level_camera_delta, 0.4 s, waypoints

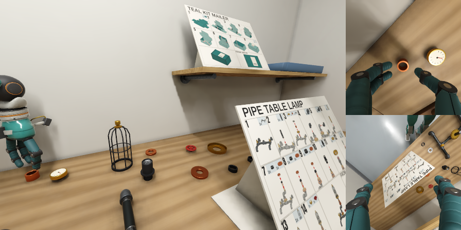R 293 -169 195, 0 100 0, -97 0 25, 126, tips 0 -75 146, 12 74 147, -12 74 147. L -460 254 367, 1 100 0, 94 -1 -33, 47, tips 0 32 146, 12 -32 147, -12 -32 147. Base. Head 14 15. Camera 312, 0 25 97, 100 0 0

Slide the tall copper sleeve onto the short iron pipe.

R500500500 L500537497501500501501t500500500i500500500m500500500 B500500500
